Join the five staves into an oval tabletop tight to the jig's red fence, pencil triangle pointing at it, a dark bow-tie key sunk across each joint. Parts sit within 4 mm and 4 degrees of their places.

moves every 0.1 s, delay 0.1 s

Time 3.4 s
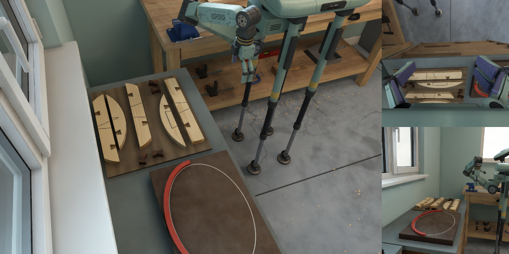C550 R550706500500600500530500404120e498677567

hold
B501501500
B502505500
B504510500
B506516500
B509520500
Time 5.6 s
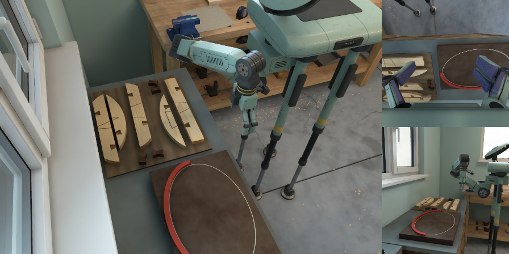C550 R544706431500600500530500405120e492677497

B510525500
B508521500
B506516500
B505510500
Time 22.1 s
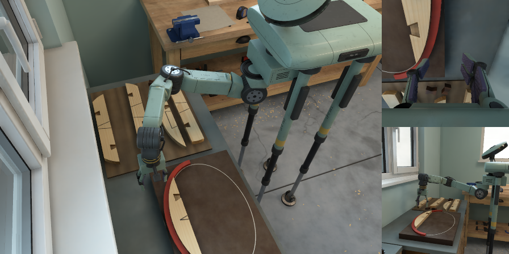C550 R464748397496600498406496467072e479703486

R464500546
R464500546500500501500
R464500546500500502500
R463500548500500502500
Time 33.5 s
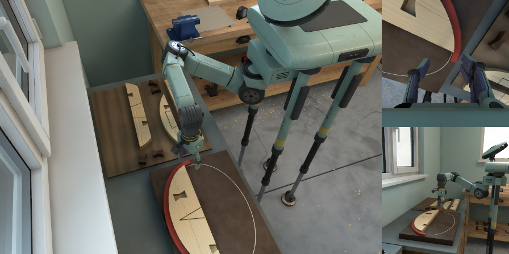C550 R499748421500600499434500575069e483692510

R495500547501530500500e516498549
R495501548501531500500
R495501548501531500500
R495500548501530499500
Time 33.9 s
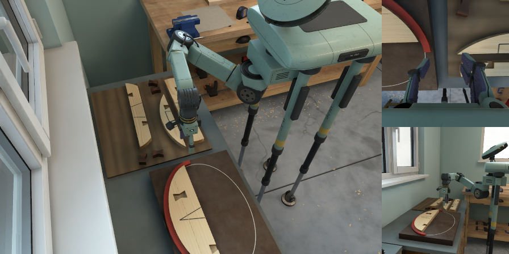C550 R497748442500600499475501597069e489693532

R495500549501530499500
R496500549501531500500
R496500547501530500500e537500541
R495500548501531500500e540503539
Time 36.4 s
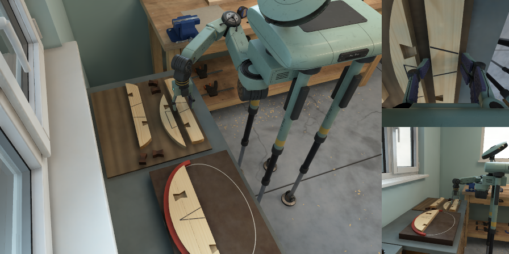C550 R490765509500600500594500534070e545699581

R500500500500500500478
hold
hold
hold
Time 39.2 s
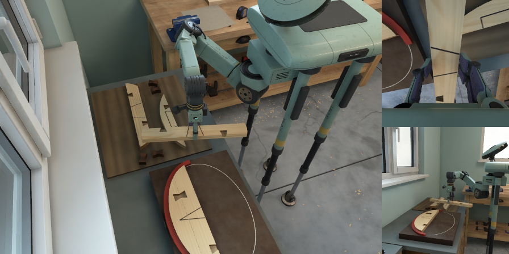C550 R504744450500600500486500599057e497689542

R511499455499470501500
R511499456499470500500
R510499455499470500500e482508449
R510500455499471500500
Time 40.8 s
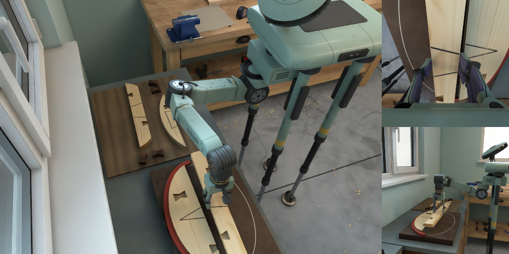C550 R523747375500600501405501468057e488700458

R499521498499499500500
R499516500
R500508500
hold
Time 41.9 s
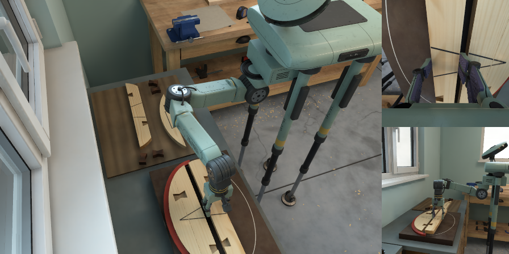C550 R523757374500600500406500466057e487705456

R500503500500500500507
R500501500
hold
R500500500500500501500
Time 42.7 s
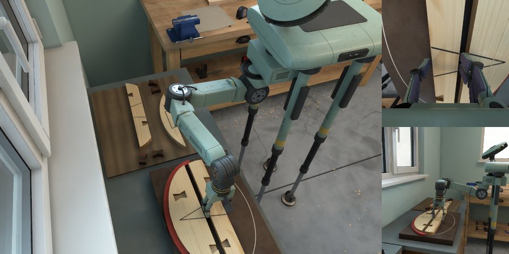C550 R523757374493600498406493466064e488703456

R493498498
R489499497
R488500496e498505501
R490500496
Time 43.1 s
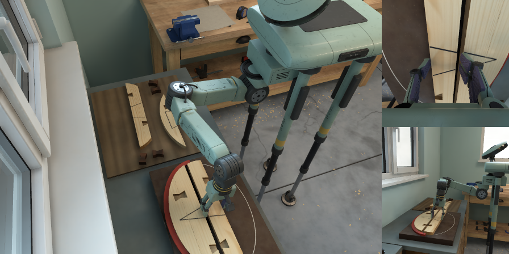C550 R520756373488599496407487466064e488701457

R493500497
R495500498
hold
hold
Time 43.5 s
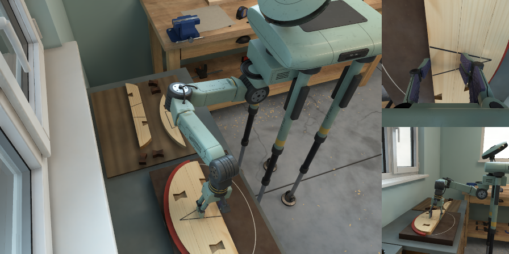C550 R518756372488599496407488466065e488702457

R500500500
R502498501
R502490503501500497500
R500482506502500493506
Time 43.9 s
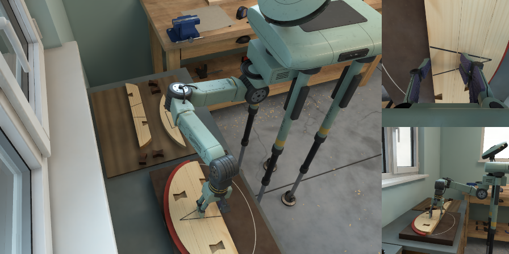C550 R518756372488599496407488466064e488702457

R489480520503501492500
R479483535503501493500
R472490546
R468496551500500498500
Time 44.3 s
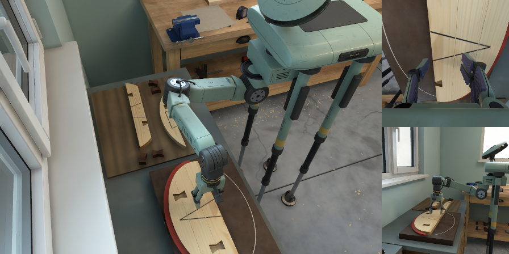C550 R514749380498600500406498467070e485701465

R468500551
R468501551501501499500
R468501552
R467500553501501500500e502493558
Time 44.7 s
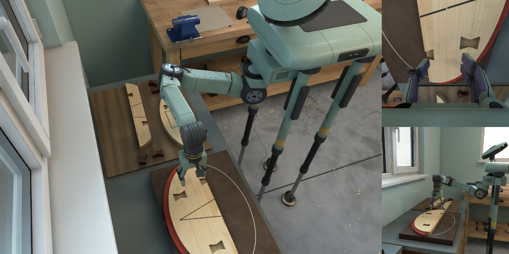C550 R500748402500600499405500468070e478703489

R467500552e506492557
R468500551
R468501551
R467500551501501500500e515497550
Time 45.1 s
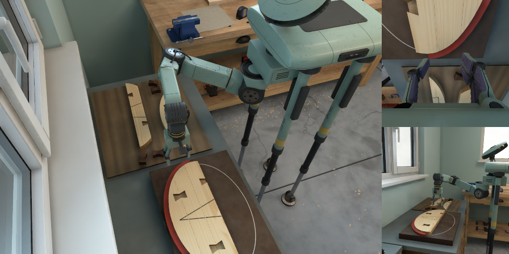C550 R486747425500600499405500468070e480702514

R468500551e519492548
R468500551e519497543
R468500551500501500500
R467500552
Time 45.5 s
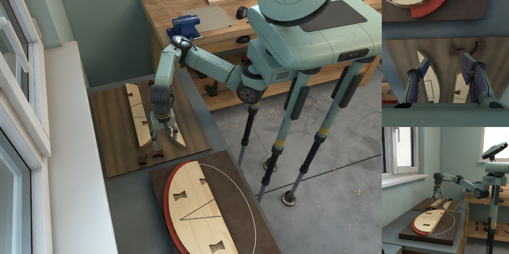C550 R472748447500600500405500469070e487702535

R467500551e522495532
R468500550501501501500e523489528
R467499551e520496524
R468500550
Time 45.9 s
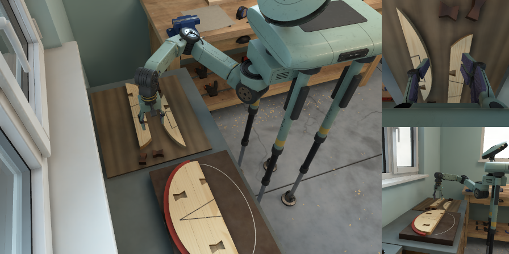C550 R457748469500600500404500470070e497701550

R467500551
R469501549501501500500
R472509544
R478517535
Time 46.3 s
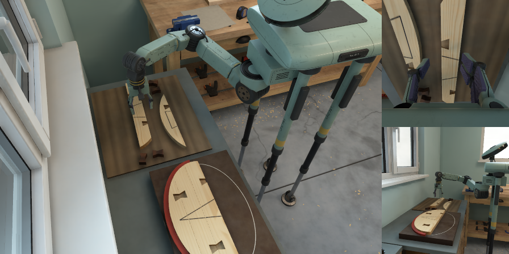C550 R443748491500600500404500471070e502704557

R487519520
R495517507500501501500
R499511500
hold
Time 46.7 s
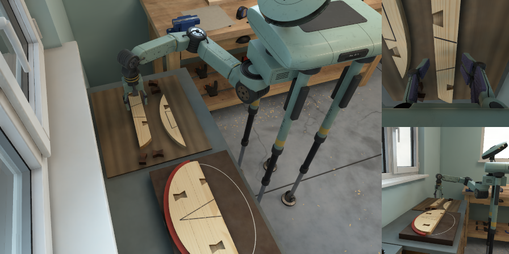C550 R437755501501600500404500472070e504708560

hold
hold
R500508499
R500517499
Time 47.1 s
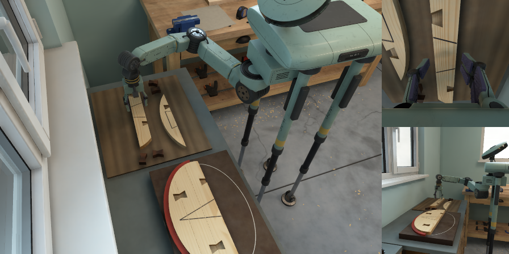C550 R437756501500600500404500472070e504708560

R500521500
R501520500
R501512500
hold
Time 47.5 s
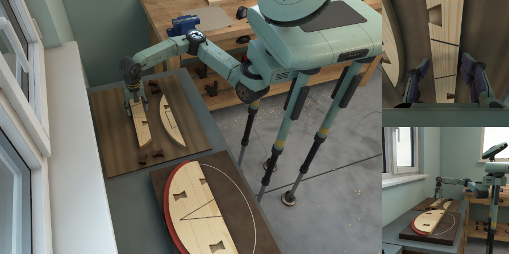C550 R437764501500600500404500472070e504712561

hold
R500500500500500500477
hold
hold
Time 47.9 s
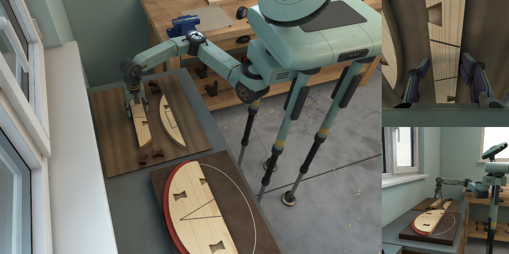C550 R437765501500600500404500472067e504713561

hold
hold
hold
hold
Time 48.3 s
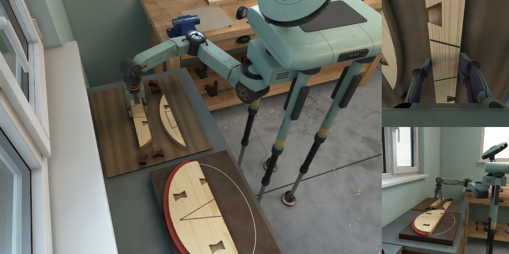C550 R437765501500600500404500472057e504713561

hold
hold
hold
R500492500
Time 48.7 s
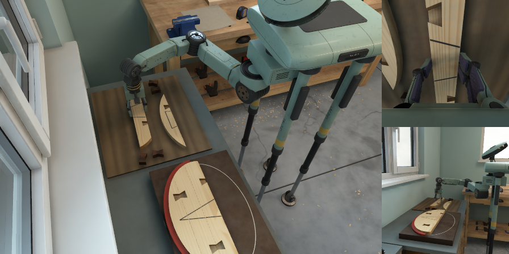C550 R437765501500600500404500472057e504713561

R500482500
R500466499
R503454495
R515458481
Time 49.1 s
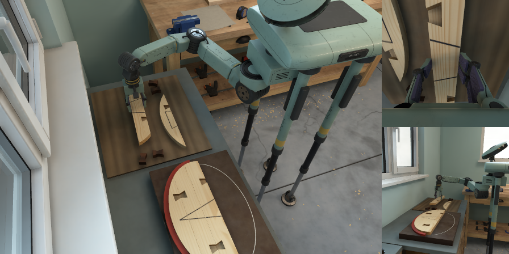C550 R437754501500600500404500472057e504709560

R527470466500499500500
R535484456
R538495453
R540500451500499499500
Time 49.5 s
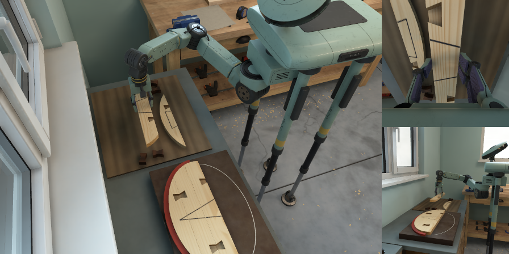C550 R449743486499600500404499472057e503701557

R540500451
R539499451
R539500451
R539500452500499499500
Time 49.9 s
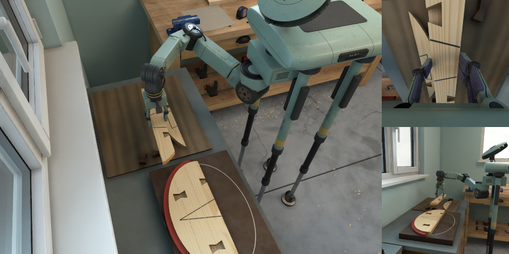C550 R466743465499600501404500471057e498697550

R540500450
R539500452499499500500
R540500451499499500500
R540500451e479502454
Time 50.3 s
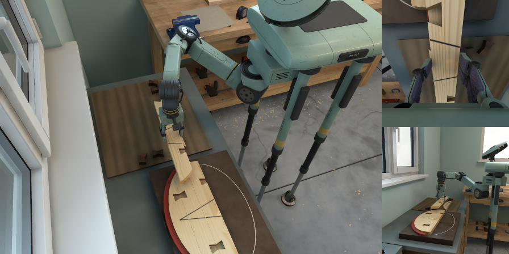C550 R483744444499600501405500470057e491691535

R539500451e479507450
R538500452499499499500e486499448
R539499452e488503444
R539499452500499500500e490507441
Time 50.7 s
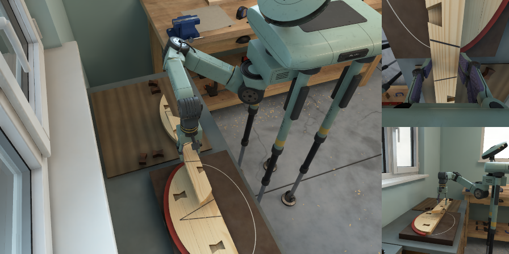C550 R500744423500600501405500469057e484691513

R539500451e497501439
R538499452499499500500e504495443
R539499452
R540499450499499500500
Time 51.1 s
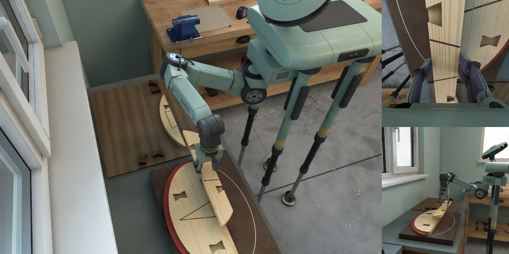C550 R518744401500600501405500468057e482691487

R537500453499499500500e513509442
R533503458e512516449
R526508467499499500500e512511462
R516515479
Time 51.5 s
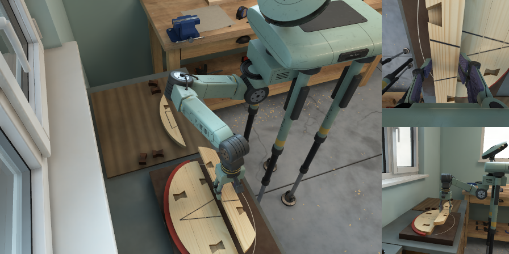C550 R533745382500600501406500467057e488693462

R507522490
R500523497
R499517500
R499509501
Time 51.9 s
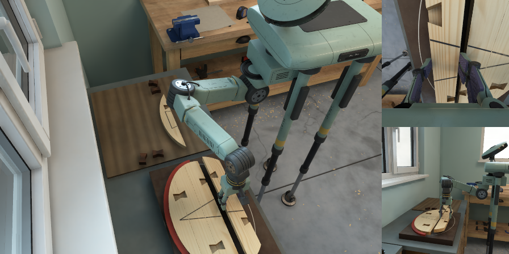C550 R536754378500600500406500467057e490697456

hold
hold
R500499500
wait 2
R500502500
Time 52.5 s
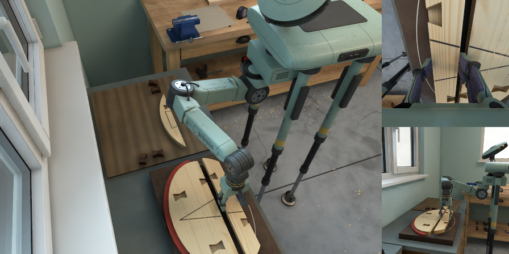C550 R536755378500600500406500466057e490698456

R500505500
R500507500
R500507500500500500510
R500503500500500500507
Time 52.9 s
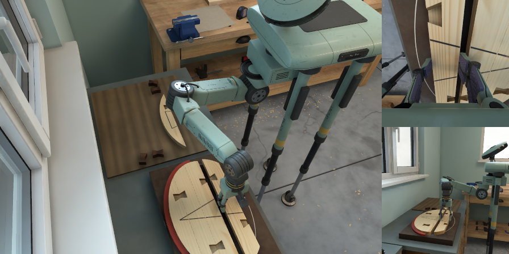C550 R536758378500600500406500466057e489699456

R500501500
hold
R500500500500500501500
R501497500498500505500
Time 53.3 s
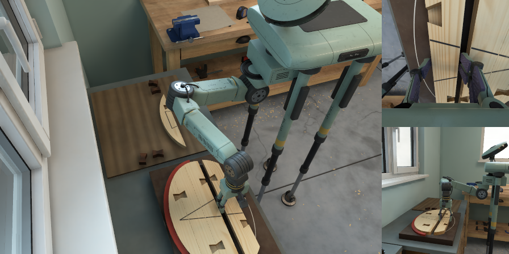C550 R536758378500600500406500466064e489700456

R501495500497500508500
R500495500497500508500
R498497500498500506500
R493499498499500503500
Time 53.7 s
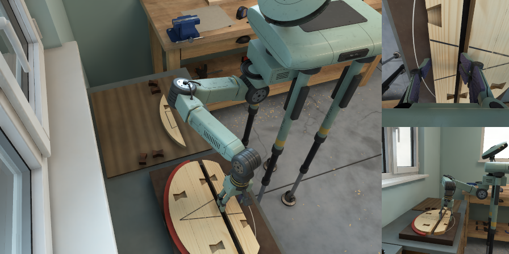C550 R536756378490599496406489467064e491696455

R489500496
R488500496
R490500497
R492500498
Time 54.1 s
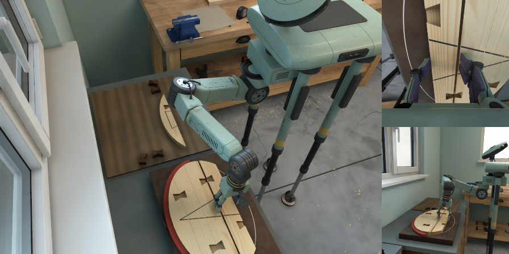C550 R532756377488599496406487467064e491695456

R495500498
hold
hold
R496500498
R494500498
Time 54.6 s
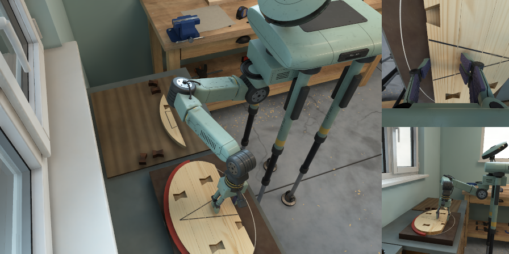C550 R531756376489599496407488466065e491696456

hold
hold
R498499499
R500497500
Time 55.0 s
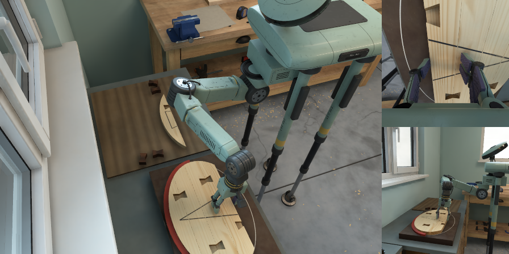C550 R531756376489599496407489466066e490696456

R500489502501501498500
R498481506502500493505
R490480520502500492500
R482484536502500494500
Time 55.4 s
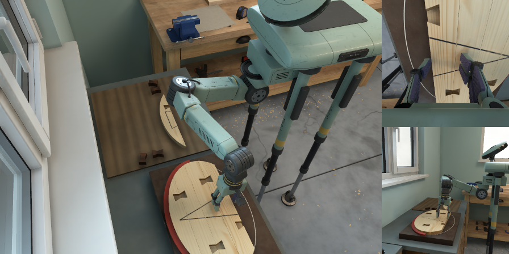C550 R531752378494600498406493467064e490695458

R477491547502500496500
R473497552
R472500553
R473500553e489509558
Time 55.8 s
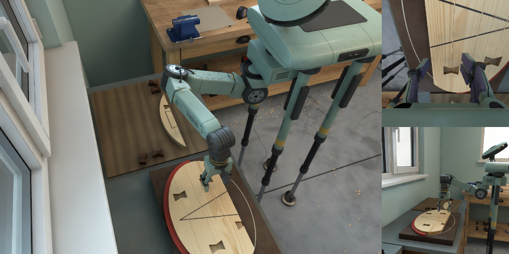C550 R521748396500600500406500467070e482695478

R473500553
R472501554
R472501555
R473500553
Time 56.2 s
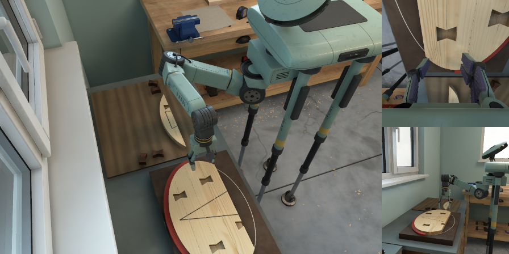C550 R509748419500600499406500467070e479699504

R472500553e514507561
R472500554e522498562
R472500554e525501558
R472500553e530498554
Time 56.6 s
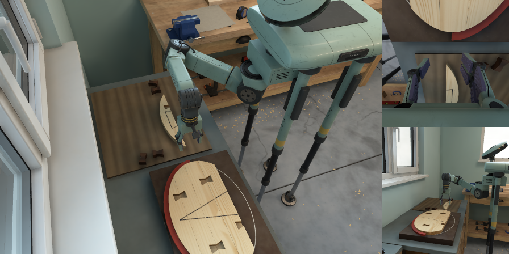C550 R497748442500600500406500467070e486702531

R472501553e534497551
R473500552e532504545
R472500552500500500500e536498541
R472502552e537496536
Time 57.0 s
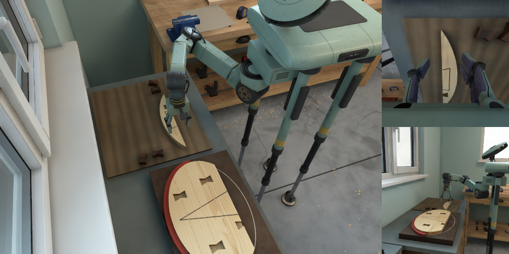C550 R485747465500600500406500467070e499703553

R476508546
R482516535
R489519520
R496517508
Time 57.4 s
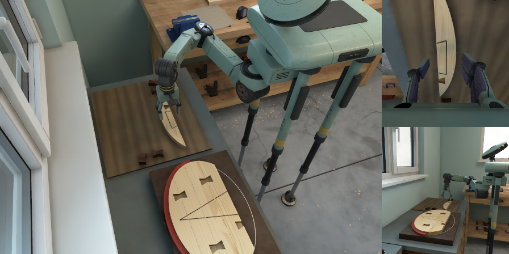C550 R475751485501600499406500467070e512705566

R499510501
R500504499
hold
hold
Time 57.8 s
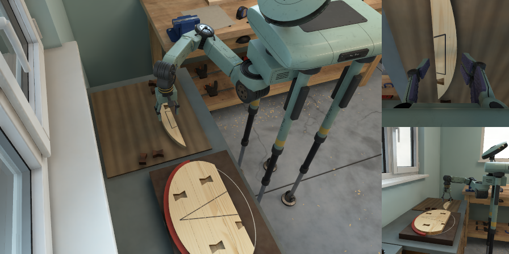C550 R474756487500600500406500467070e513708568

hold
R500508500
R500517500
R500521500
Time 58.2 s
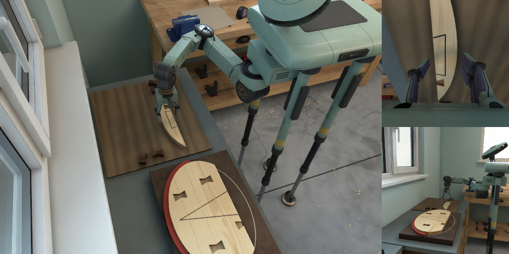C550 R474758487500600500406500467070e513708568

R500520500
R500511500
R500504500
hold
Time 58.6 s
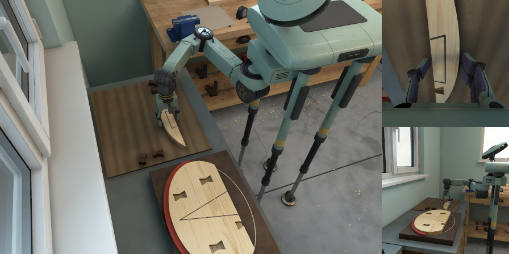C550 R474765487500600500406500467070e512712568

R500500500500500500477
hold
hold
hold
hold
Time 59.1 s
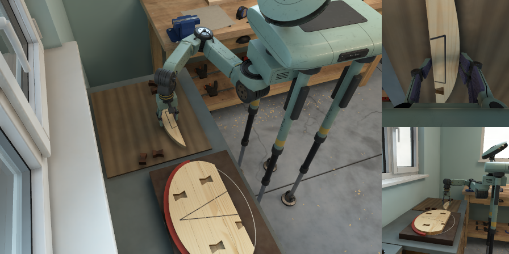C550 R474765487500600500406500467058e512712568

hold
hold
hold
hold
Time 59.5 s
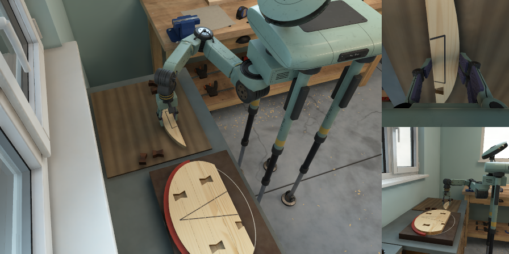C550 R474765487500600500406500467057e512712568

hold
R500492500
R500481500
R500465499500499500500
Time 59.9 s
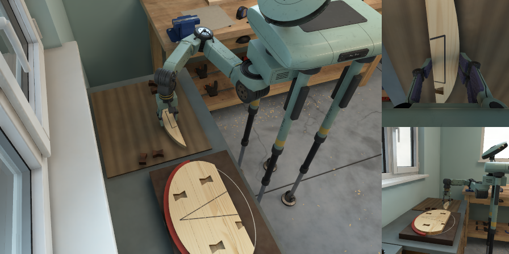C550 R474764487500600500406500467057e512712568

R503455496500496500500
R512459484500486500500
R520472472500476500500e491472484
R525487465501471500500e487476481
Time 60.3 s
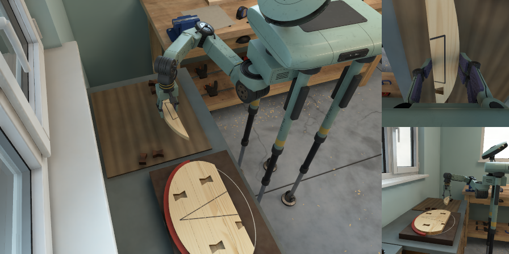C550 R476747484500600500409500458057e511704566

R527496464500469500500e481491479
R527500464499468499500
R526500463499468499500
R527500463500468500500
